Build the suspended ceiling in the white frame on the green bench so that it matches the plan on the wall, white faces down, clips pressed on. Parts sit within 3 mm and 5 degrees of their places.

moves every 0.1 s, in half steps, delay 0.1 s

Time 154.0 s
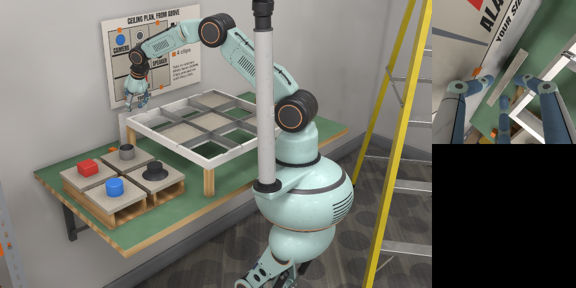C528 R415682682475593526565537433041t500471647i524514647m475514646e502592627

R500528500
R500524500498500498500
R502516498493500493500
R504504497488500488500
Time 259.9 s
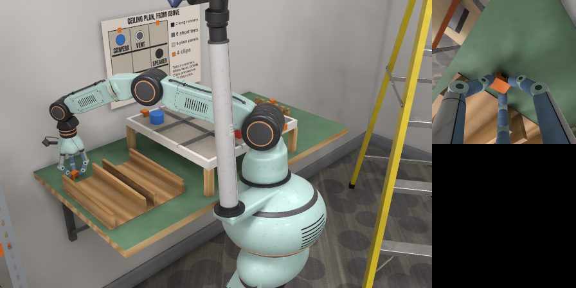C528 R370716608500600501556499583028t500471647i517507647m482507648e450626586

Rt500509497
Rt500511497
hold
R500496500
R500474500
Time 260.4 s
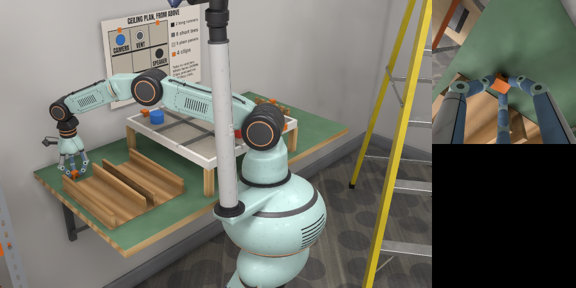C528 R370716608500600501556499583027t500473647i517508648m482508648e450626586

R500448498
R500430498
R500426500
R500438500
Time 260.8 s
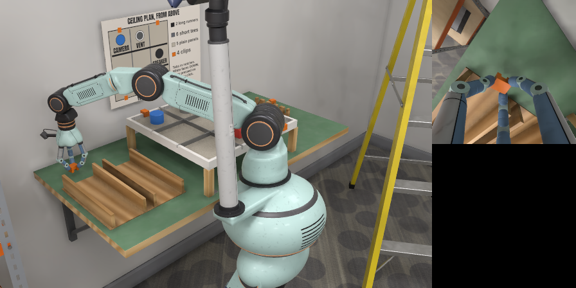C528 R370705608500600501556499583027t500473647i517508648m482508648e452619585

R500456500
R500478500
R500492500
hold
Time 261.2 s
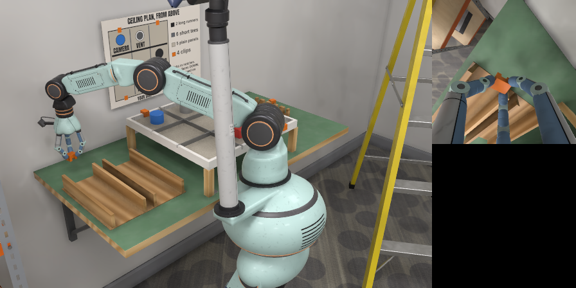C528 R370697608500600501556499583027t500473647i517508648m482508648e452617585

hold
hold
B499497500
B496492500
B493486500
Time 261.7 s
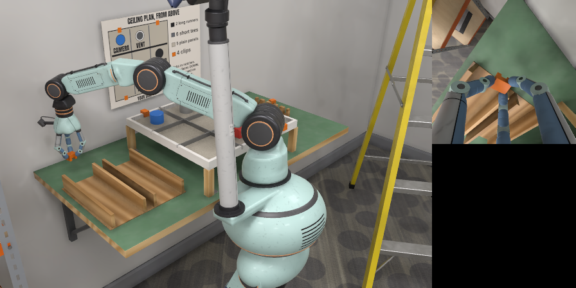C528 R370697608500600501556499583027t500473647i517508648m482508648e453617585

B491481500
B489476500
B487472500
B485469500
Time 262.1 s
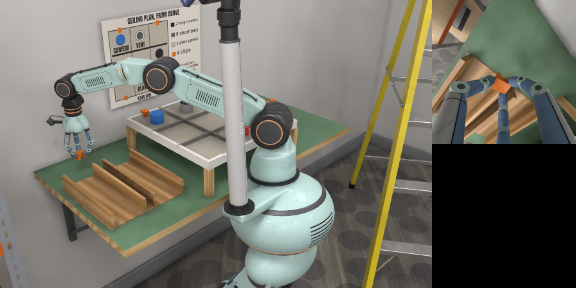C528 R380697611500600501556499583027t500473647i517508648m482508648e464617589

B484467500
B484465499
B483464499
B483464500
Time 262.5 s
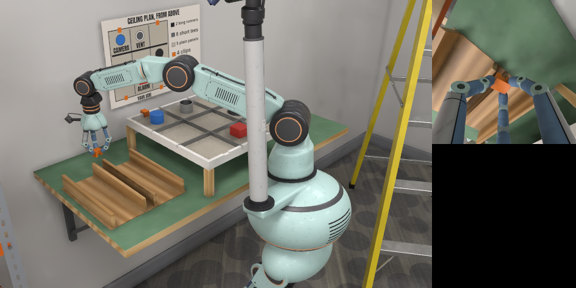C528 R396696617500600501557499582027t500473647i517508648m482508648e480617594

B483465500
B485467500
B486470500
B488474500
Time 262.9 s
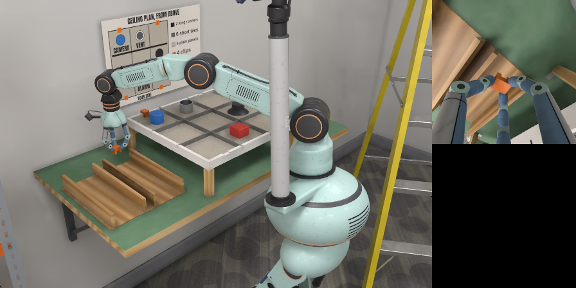C528 R411696622500600501557499582027t500473647i517508648m482508648e495617599

B489478500
B491482500
B494488500
B497494500
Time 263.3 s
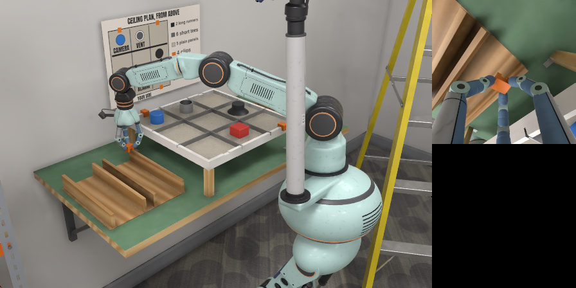C528 R421696625500600501557499582027t500473647i517508648m482508648e504617602

hold
hold
hold
hold
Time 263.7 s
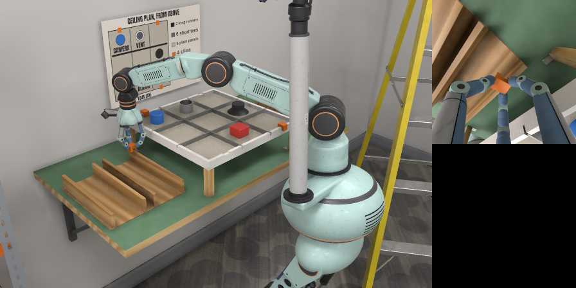C528 R422697625500600501557499582027t500473647i517508648m482508648e504617602

hold
R516486487500490500500
R536472471500480500500
R558456457500470500500
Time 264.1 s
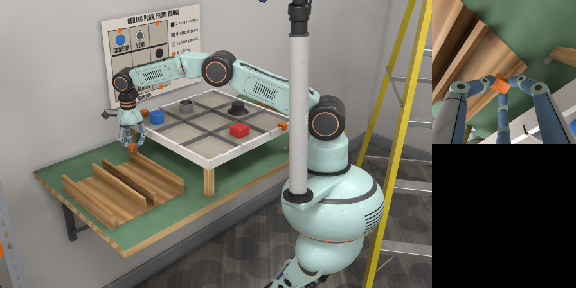C528 R423696624500600501554499584027t500473647i517508648m482508648e505614601

R571450451500462498500
R582446449500456498500
R591448450500454498500
R599452450500452498500
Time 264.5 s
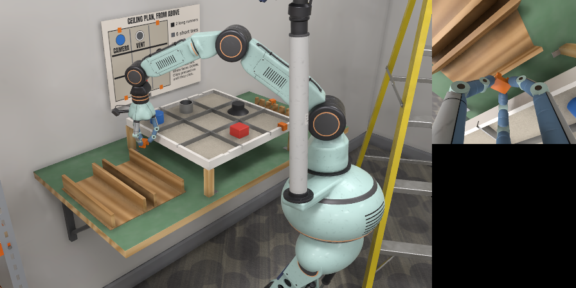C528 R440684613499600502526498597027t500473647i517508648m482508648e521586595

R602458454500452498500
R604464457500454498500
R607472461500454498500
R612478464500454498500
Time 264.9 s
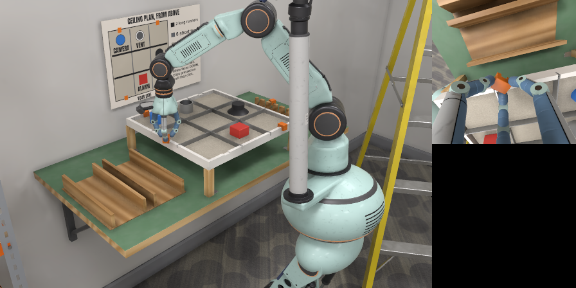C528 R462676604498600502491497600027t500473647i517508648m482508648e541569590

R610484467499454496500
R610486469499454496500
R610490469500454498500
R607496471500456498500
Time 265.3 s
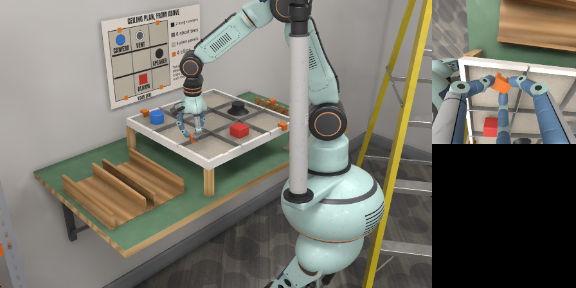C528 R484673598498600502461497592027t500473647i517508648m482508648e556561587

R597504473500460498500
R574516481500468498500
R553526487500476498500
R529532493500488498500
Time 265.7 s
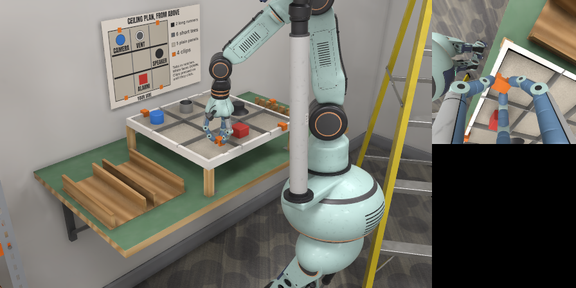C528 R504674592497600502436496577027t500473647i517508648m482508648e573556584

R511532496500496498500
R502520500
hold
hold
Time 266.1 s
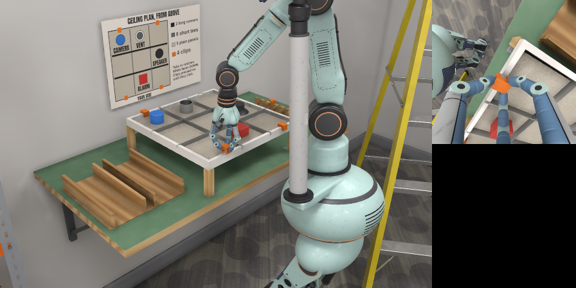C528 R508680591498600502432497573027t500473647i517508648m482508648e571556585

R500500500
hold
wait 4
R498500498
hold
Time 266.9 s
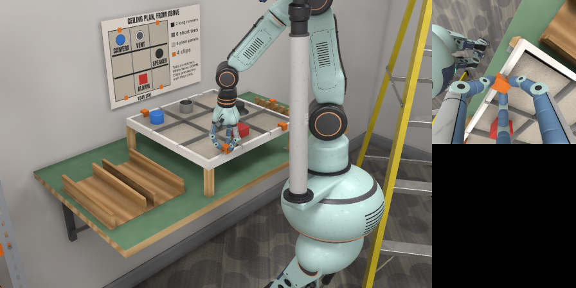C528 R508680591498600502432497573027t500473647i517508648m482508648e571556585

hold
hold
R500504502500498500500
R501508504500498502500
